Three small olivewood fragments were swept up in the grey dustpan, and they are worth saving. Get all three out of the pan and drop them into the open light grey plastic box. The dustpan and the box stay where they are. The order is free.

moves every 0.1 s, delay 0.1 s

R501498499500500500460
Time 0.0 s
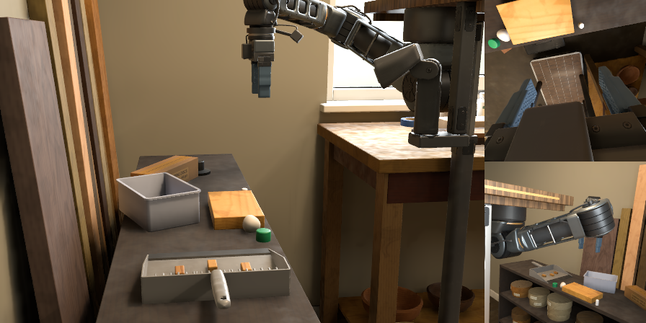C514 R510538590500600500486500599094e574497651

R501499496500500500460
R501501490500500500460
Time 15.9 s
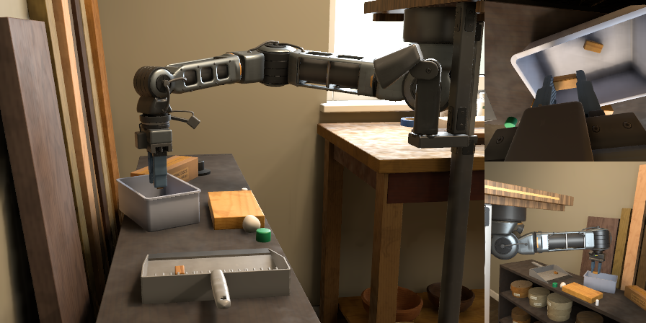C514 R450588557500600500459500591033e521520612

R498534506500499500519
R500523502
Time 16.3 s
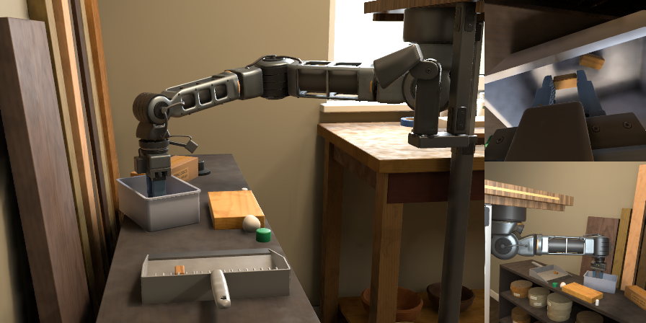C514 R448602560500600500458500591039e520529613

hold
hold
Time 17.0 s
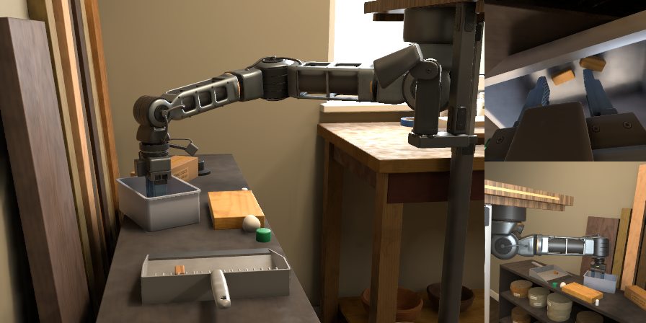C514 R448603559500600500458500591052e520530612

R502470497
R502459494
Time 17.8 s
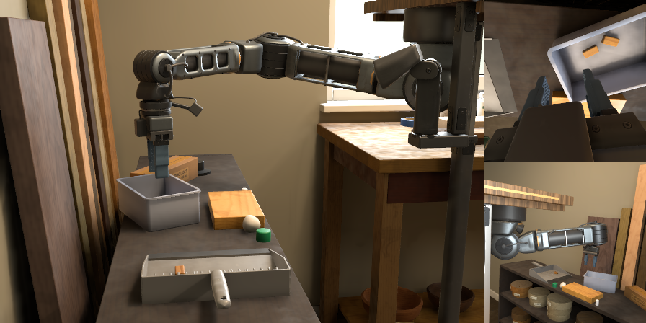C514 R453577541500600500463500593052e518515606

R516506446500505500500
R516507445500505500500
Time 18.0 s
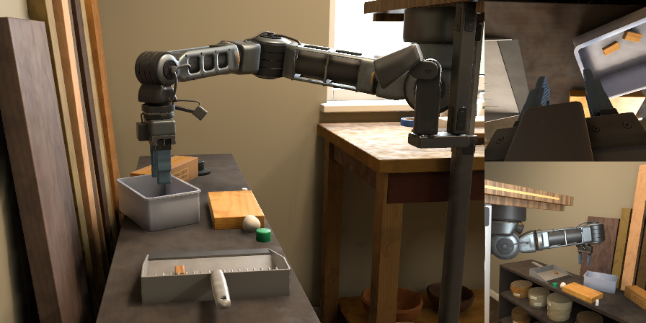C514 R457578530500600500467500594052e516515601

R516507446500505500500
R516507446500504500500
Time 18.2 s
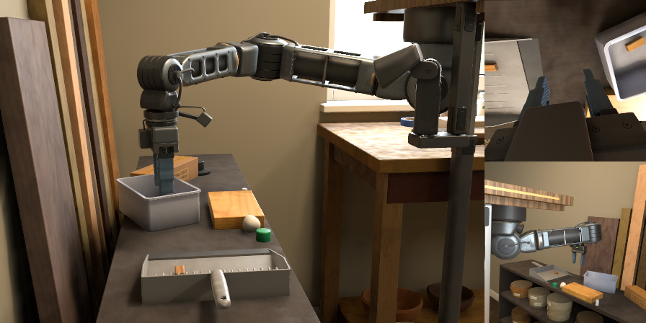C514 R460580519500600501470499595052e513515594

R516506446500504500500
R516506446500505500500
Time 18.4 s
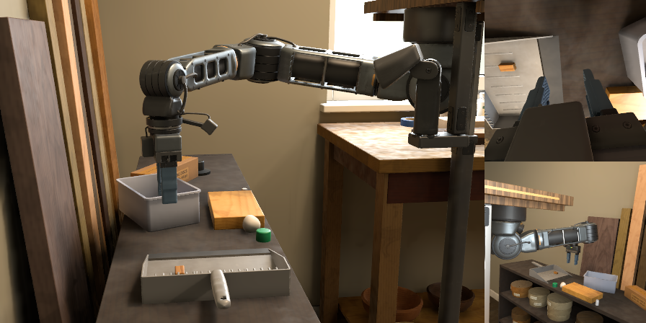C514 R463581507500600501473499596052e511516586

R516508446499505501500
R515510449499505501500
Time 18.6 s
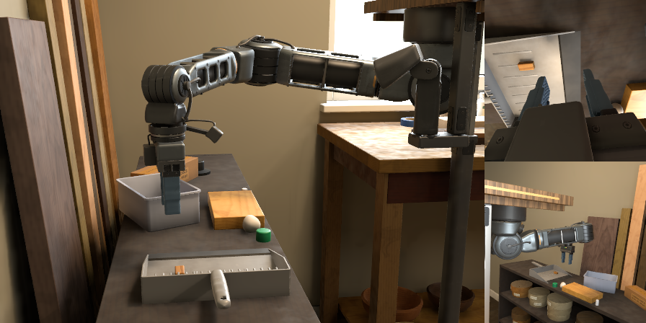C514 R466583496500600501477499597052e509517577

R513512457500505500500
R511513466500504500500
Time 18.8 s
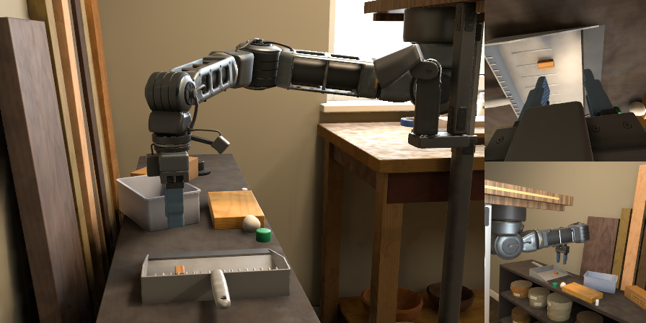C514 R469586485500600500480500598052e508519569

R507512480500504500500
R504509490
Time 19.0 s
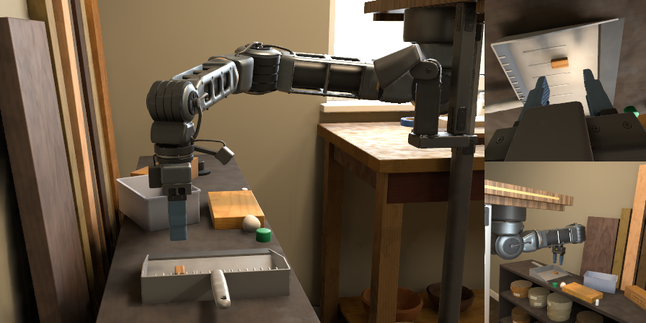C514 R471589479500600501483499599052e507520562

R501505497499502501500
hold
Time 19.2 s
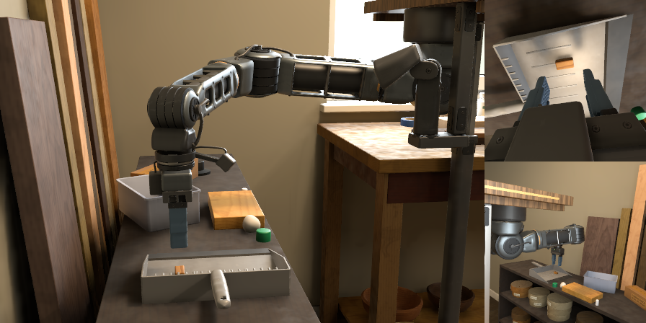C514 R472591477500600501485499599052e507522560

R501498501500500500500
hold
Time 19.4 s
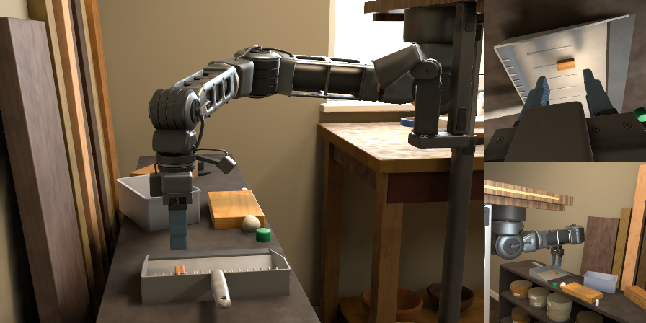C514 R472591477499600500486500599052e507522560

hold
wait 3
R501498502
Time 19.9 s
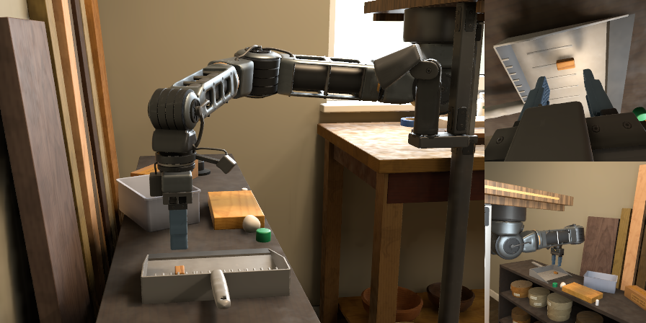C514 R472591477500600500485500599052e507522560

hold
hold
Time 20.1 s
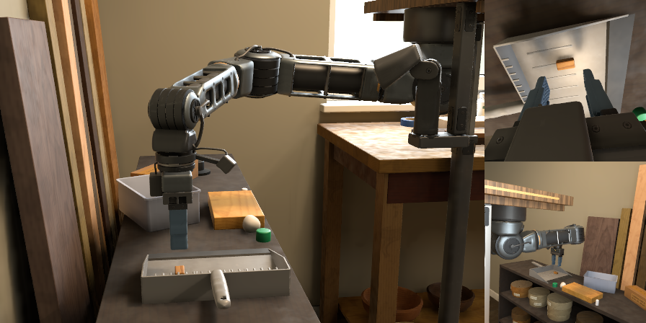C514 R472591477500600500485499599052e507522560

hold
R500504500
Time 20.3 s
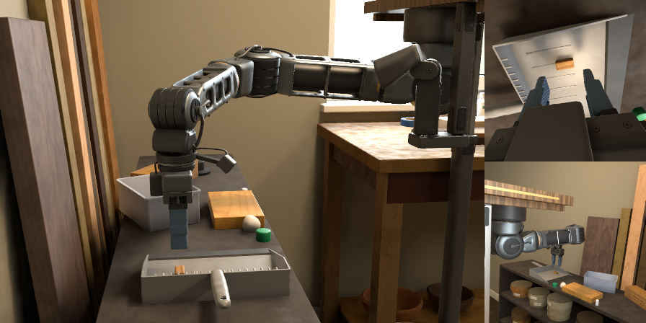C514 R472591478500600500485500599052e507522560

R500511500
R500520501
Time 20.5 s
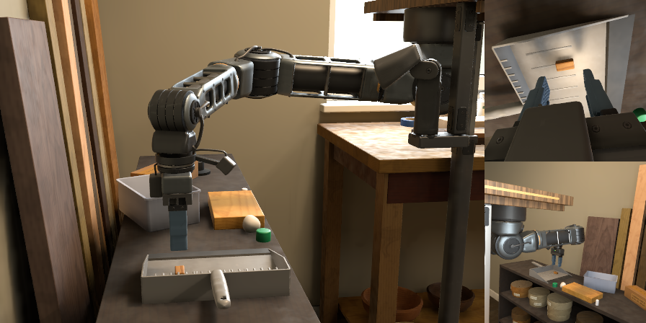C514 R471593477500600500485500599052e507522560

R500526501
R500526501499500500500
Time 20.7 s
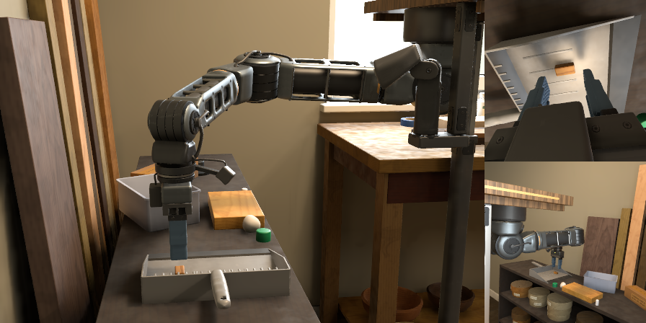C514 R471598478500600501485499599052e507525560

R501521500499500500460
R500513501500500500460
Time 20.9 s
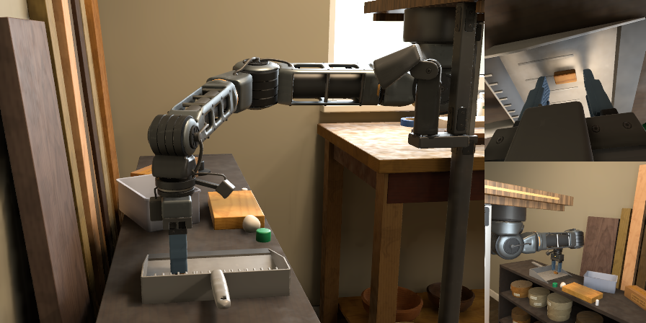C514 R471603478500600500485500599052e507528559

R501507500500500500460
hold
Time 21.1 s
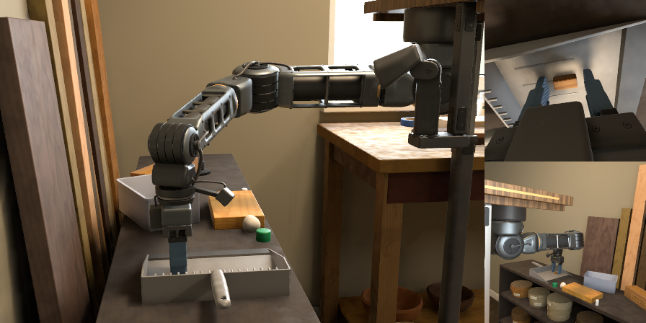C514 R471606478500600500485500599052e507530559

R501499500500500500460
R501498501500500500461
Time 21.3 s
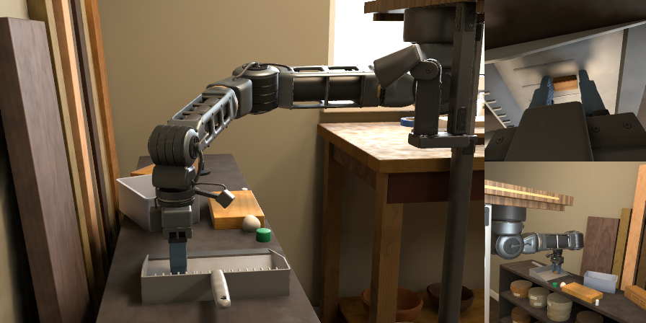C514 R471607478500600500485500599035e507531559

hold
hold
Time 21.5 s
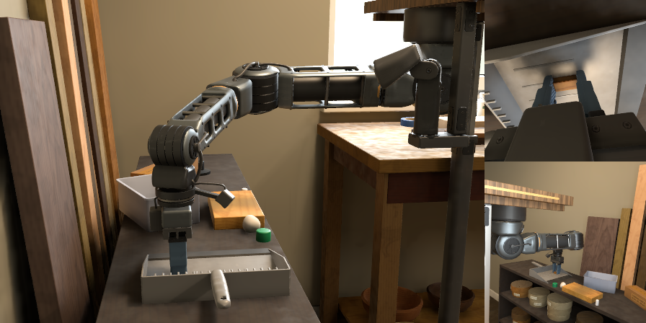C514 R471607478500600500485500599033e507531559

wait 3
R501498499
hold
hold
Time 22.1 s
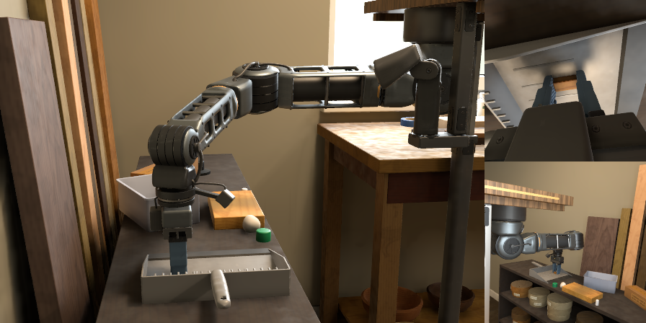C514 R471607478500600500485500599033e507531559

hold
R501492501
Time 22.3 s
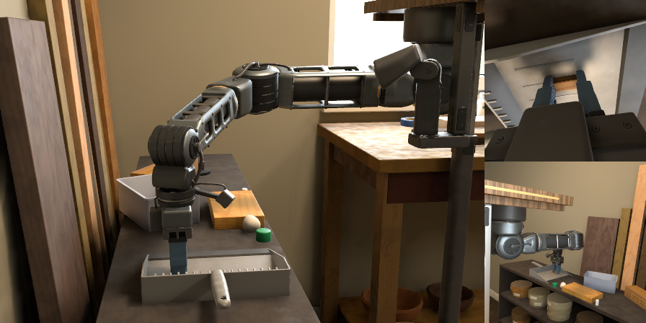C514 R471607477500600500485500599033e507531559

R500484502
R499471508
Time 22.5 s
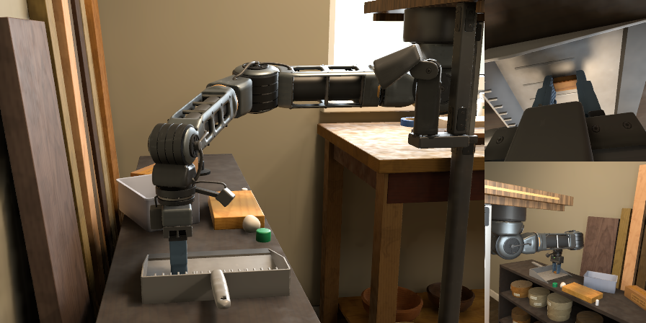C514 R471605477500600500485500599033e507531559

R497462516
R494460529500499500500
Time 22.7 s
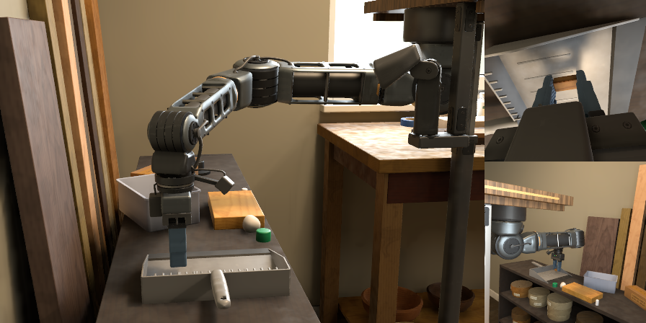C514 R471599479500600500485500599033e507528561

R492464539500497500500
R490473549500496500500
